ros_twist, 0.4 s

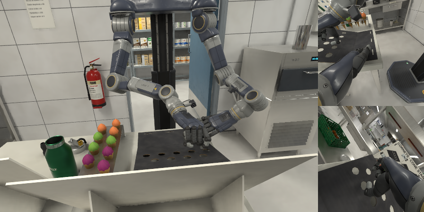R 596 49 53, 47 1 -88, 76 50 41, 22, tips 17 20 107, 17 73 107, 6 43 71, -10 41 61, -21 40 56. L 397 168 -3, -43 -16 -89, -25 97 -5, 28, tips 55 -104 74, 26 -141 100, 5 -154 102, -17 -145 97, -40 -124 83. Base. Camera 1067 -94 434, -91 4 -40, 7 100 -4

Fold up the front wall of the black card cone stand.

right_twist: {linear: {x: -0.019, y: 0.002, z: 0.057}, angular: {x: 0.01, y: 0.03, z: -0.05}}
right_gripper: {position: 0.022}
right_thumb: {thumb_x: 0.000, thumb_y: 0.001, thumb_z: -0.002}
right_index: {index_x: 0.000, index_y: 0.000, index_z: 0.000}
right_middle: {middle_x: 0.000, middle_y: 0.002, middle_z: 0.004}
right_ring: {ring_x: 0.000, ring_y: 0.002, ring_z: 0.003}
right_little: {little_x: 0.000, little_y: 0.000, little_z: 0.003}
left_twist: {linear: {x: 0.000, y: 0.000, z: 0.000}, angular: {x: 0.00, y: 0.00, z: 0.00}}
left_gripper: {position: 0.028}
left_thumb: {thumb_x: 0.000, thumb_y: 0.000, thumb_z: 0.000}
left_index: {index_x: 0.000, index_y: 0.000, index_z: 0.000}
left_middle: {middle_x: 0.000, middle_y: 0.000, middle_z: 0.000}
left_ring: {ring_x: 0.000, ring_y: 0.000, ring_z: 0.000}
left_little: {little_x: 0.000, little_y: 0.009, little_z: 0.007}
cmd_vel: {linear: {x: 0.000, y: 0.000}, angular: {z: 0.000}}
